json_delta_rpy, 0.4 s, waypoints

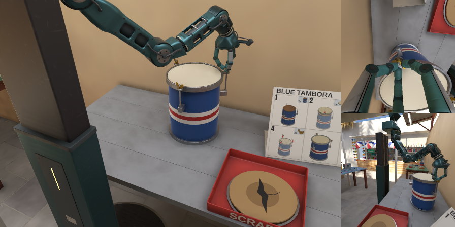R 545 -314 326, 0 0 -100, -93 37 0, 6, tips 0 -9 150, 16 9 153, -7 4 149. Base. Camera -541 -637 831, 73 41 -55, 46 -89 -4

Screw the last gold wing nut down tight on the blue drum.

{"arm": {"position": {"x": -0.9, "y": 0.2, "z": -0.1}, "rotation": {"roll": -0.1, "pitch": 0.0, "yaw": 4.6}, "grip": 0.10, "thumb": {"thumb_x": 0.0, "thumb_y": -10.3, "thumb_z": 2.9}, "index": {"index_x": 0.0, "index_y": 0.0, "index_z": -1.0}, "middle": {"middle_x": -9.3, "middle_y": 5.2, "middle_z": 3.3}}}
